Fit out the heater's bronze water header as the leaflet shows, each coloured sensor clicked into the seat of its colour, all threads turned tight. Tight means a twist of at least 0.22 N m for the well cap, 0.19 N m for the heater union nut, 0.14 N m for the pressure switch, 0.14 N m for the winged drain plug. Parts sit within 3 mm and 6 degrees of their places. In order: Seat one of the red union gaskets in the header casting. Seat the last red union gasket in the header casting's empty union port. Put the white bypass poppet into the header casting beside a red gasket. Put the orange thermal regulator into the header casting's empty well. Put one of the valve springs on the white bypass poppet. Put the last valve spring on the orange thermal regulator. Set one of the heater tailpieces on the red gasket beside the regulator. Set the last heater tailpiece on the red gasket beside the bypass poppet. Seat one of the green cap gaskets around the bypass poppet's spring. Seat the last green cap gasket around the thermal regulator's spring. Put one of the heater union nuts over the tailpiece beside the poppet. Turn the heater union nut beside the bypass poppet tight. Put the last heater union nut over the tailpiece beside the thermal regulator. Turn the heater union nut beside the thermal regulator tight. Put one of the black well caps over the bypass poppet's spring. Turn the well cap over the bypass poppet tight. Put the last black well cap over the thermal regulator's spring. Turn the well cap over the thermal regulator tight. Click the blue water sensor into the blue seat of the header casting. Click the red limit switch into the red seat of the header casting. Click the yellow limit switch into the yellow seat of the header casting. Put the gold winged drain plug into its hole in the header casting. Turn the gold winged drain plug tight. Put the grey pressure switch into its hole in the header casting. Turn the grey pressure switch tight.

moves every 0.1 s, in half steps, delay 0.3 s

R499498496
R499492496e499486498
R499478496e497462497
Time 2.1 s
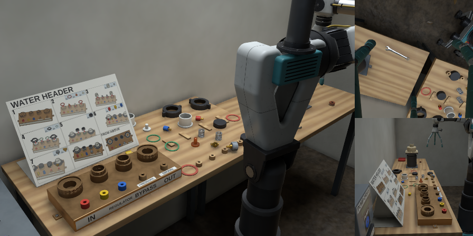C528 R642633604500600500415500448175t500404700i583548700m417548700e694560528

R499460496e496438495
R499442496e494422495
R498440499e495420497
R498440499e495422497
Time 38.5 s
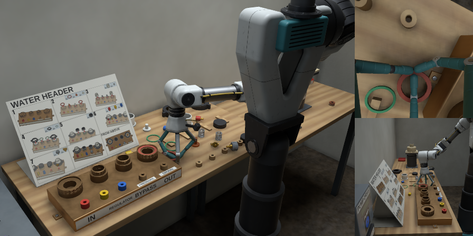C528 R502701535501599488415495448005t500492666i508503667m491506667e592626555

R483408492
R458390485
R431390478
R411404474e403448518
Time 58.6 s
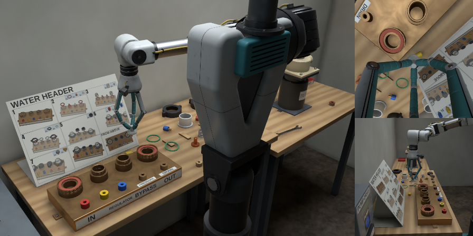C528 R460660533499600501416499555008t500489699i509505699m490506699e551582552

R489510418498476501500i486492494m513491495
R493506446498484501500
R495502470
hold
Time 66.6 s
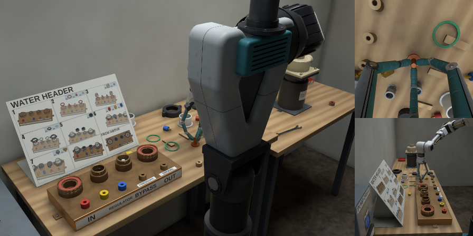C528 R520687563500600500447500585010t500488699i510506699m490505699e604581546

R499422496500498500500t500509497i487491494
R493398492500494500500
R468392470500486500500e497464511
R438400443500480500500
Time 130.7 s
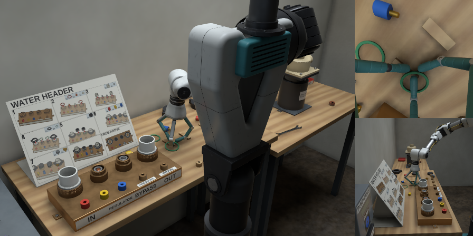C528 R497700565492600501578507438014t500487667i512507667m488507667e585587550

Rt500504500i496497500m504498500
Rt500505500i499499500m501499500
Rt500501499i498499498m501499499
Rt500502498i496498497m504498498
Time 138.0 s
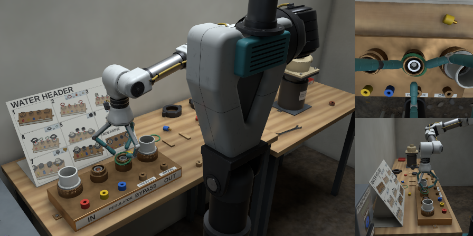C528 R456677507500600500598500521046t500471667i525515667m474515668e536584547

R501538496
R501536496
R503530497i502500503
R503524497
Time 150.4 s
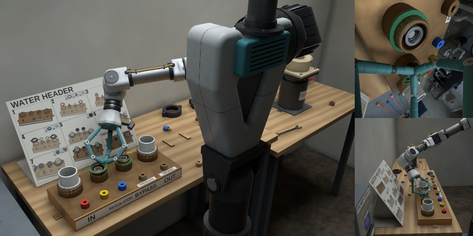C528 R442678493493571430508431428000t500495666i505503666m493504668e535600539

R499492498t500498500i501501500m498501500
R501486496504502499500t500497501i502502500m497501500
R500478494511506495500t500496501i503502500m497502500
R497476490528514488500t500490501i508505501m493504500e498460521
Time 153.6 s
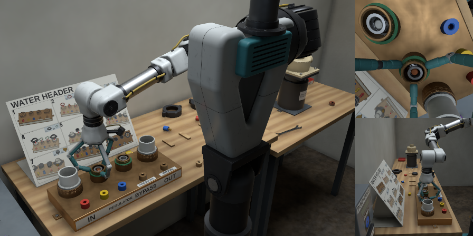C528 R437684492499600500460500408046t500469668i526514664m475514665e516589534

R503504497i500501506m498502505
R503484497t500503499i498499503m501500502
R503454497t500505498i495498500m504498500
R501422496i495497498m506497498e502456520
R501400496m505497498e500444523
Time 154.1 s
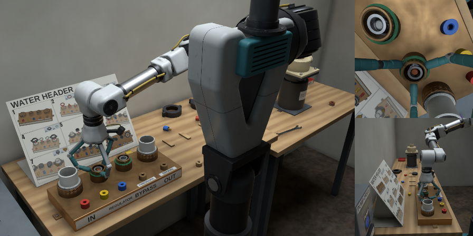C528 R438683492499600500460500408045t500471668i525515667m475514667e516589534

R501398498t500496501i504502501m496502501e500444521
R503412497e501452516
R501428498
R501454498
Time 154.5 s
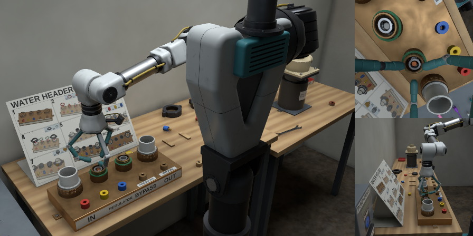C528 R438672492499600500460500408035t500475666i520512666m480512666e516584536

hold
R499490498
hold
hold
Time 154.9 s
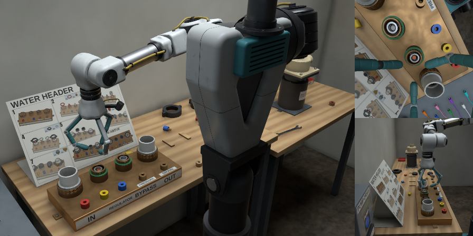C528 R438661492500600500460500408046t500471667i525515667m474515667e516577539

hold
Rt500497504i502501504m498501504
Rt500482518i514508518m486508518
Rt500459529i535520529m465520529
Rt500446525i542524526m458524526
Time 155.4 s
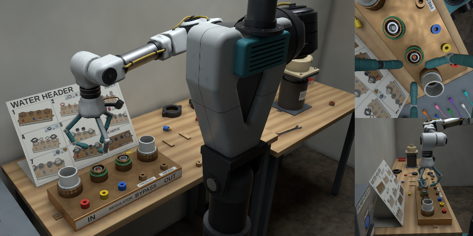C528 R438661492500600500460500408048t500470668i526515668m474515668e516576539

Rt500458512i534520513m466520513
Ri523513502m478513502
Rt500492500
hold
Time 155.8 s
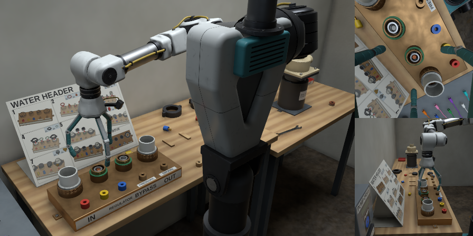C528 R438661492500600500460500408157t500411700i572542700m428542700e516576538

hold
R512496511t500506500i494497500m506497500
R525494528t500512499i489494500m511494500
R543492554t500511499i489494500m511494500
R559490574t500511500i490494500m510494500
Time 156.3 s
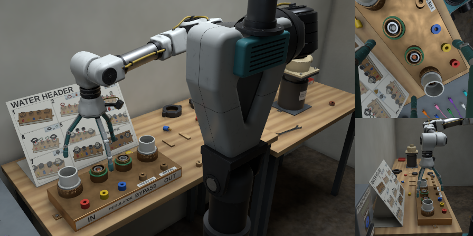C528 R438661492500600500460500408175t500403700i584548699m417548699e516576538

R575490595t500512500i490494500m510494500
R585488607t500513500i490494500m510494500
R592486615t500512500i490494500m510494500e621478552
R594484616t500513500i489494500m511494500e622472546
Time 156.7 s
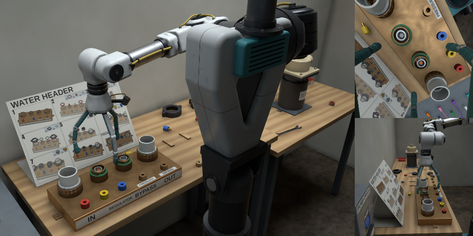C528 R445660501500600500460500408146t500420699i569540699m432539699e527575545

R595484618t500502500i499499500m501499500e626474538
R594486616t500512500i485491500m515491500e623472531
R594490616t500503500i498498500m502498500
R591492613t500504500i497498500m503498500
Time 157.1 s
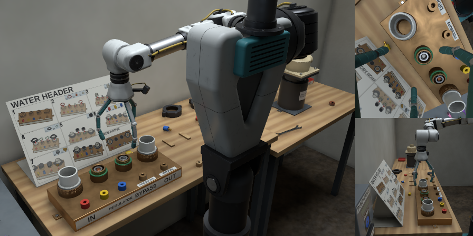C528 R460658520499600500460500408114t500437699i555532699m446532699e547571553

R584496605m497502500
R573502593
R556516569
R539528547
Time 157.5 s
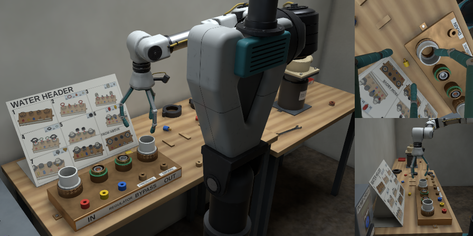C528 R473657537499600500460500408103t500441699i551529700m450528700e562569556

R522526525
hold
hold
hold
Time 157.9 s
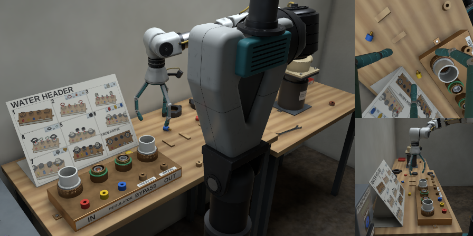C528 R484659550499600500460500408104t500441699i551529700m450529700e573568556

hold
B501497500
B505488500
B511475500
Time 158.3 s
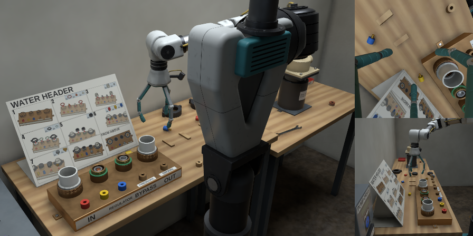C528 R485661552500600500460500408104t500441699i551529700m450529700e574569556

B516462499
B520452499
B522445499
B524442499
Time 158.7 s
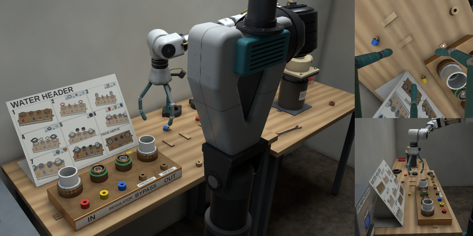C528 R488661559500600501460501408104t500441699i551529700m450529700e579569565

B524443499
B522448499
B519455499
B516465499
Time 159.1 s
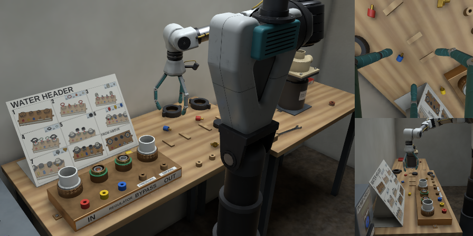C528 R500661582500600500459500409104t500441699i551529700m450529700e589569582

B511476499
B505489500
hold
hold
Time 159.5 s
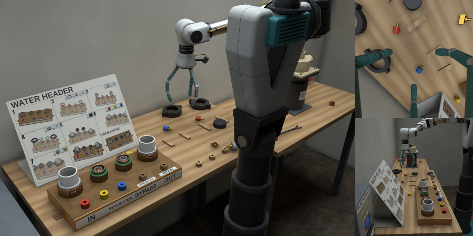C528 R510661600499600500459500409104t500441699i551529700m450529700e598569602

hold
hold
hold
hold
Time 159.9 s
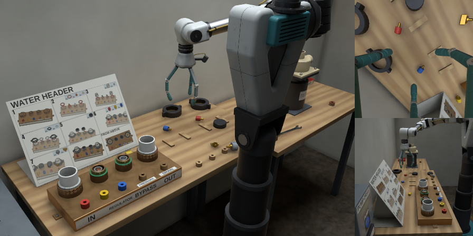C528 R508661599500600501460501409104t500441699i551529700m450529700e597569604

hold
hold
hold
hold
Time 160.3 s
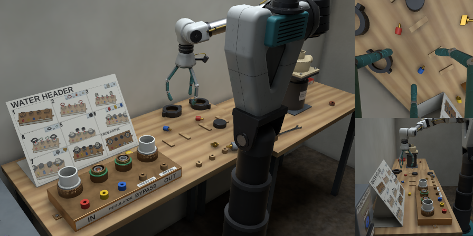C528 R510661601500600500459500409104t500441699i551529700m450529700e599569604

R506504513500510500500
R513512532500524500500
R523524558500540500500
R531532578500554500500
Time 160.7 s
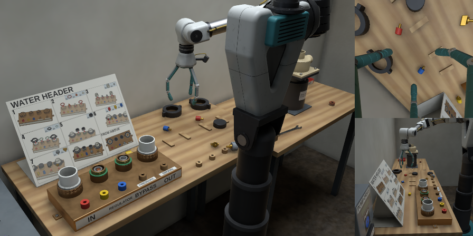C528 R510661601500600500459500409104t500441699i551529700m450529700e599569604

R540540601500570500500
R546546616500580500500
R549550625502586499500
R551552627502588499500e507518496
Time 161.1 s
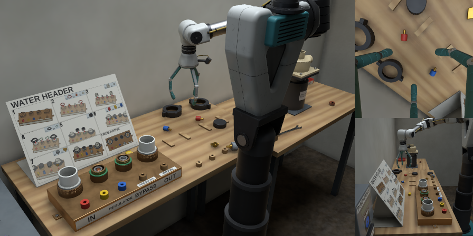C528 R514666613500600500436500423104t500441699i551529700m450529700e603571604

R548550622502584499500e499516496
R546546614502578499500e491516496
R541540597502568499500
R533532584502558499500
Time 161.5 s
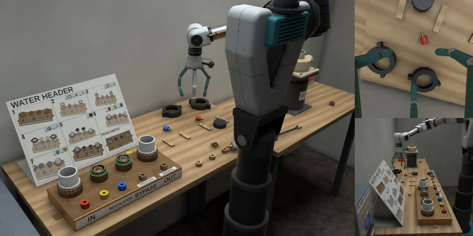C528 R522675633500600499407500462104t500441699i551529700m450529700e604574603

R527524565502546499500
R520518548502536499500
R513510530502522501500
hold
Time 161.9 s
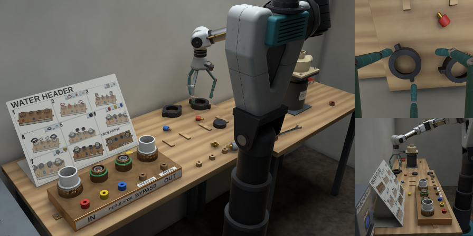C528 R528681648500600499400500497104t500441699i551529700m450529700e602577603

hold
hold
hold
hold
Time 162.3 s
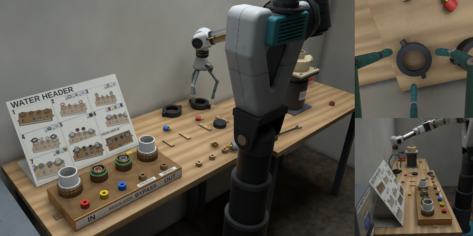C528 R530683653500600500400500506104t500441699i551529700m450529700e601578602

hold
R501496496
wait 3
R499514498
R499532498
R499542496
R499540496
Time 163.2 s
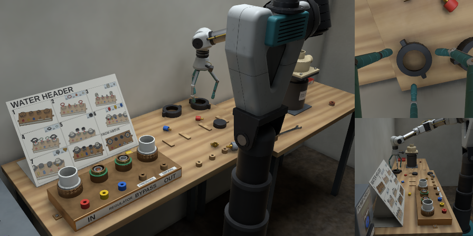C528 R530683652500600500400500506104t500441699i551529700m450529700e601578602

R499526498
hold
hold
hold
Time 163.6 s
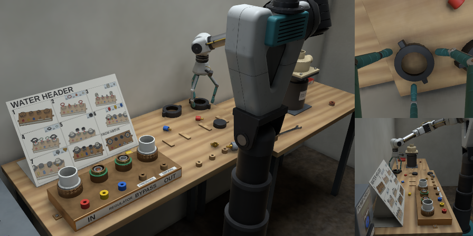C528 R530690653500600500400500506104t500441699i551529700m450529700e599582601

hold
Rt500505500i496498500m504498500
hold
Rt500505500i496498500m504497500
Rt500505500i496498500m504497500
Rt500505500i496498500m504497500
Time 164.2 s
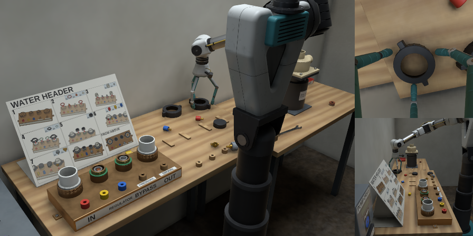C528 R530691653500600500400500506102t500443699i550529700m451529700e598582601

Rt500505500i496498500m504498500
Rt500505500i496498500m504498500
Rt500501500i499499500m501500500
Rt500507499i491494499m509495499
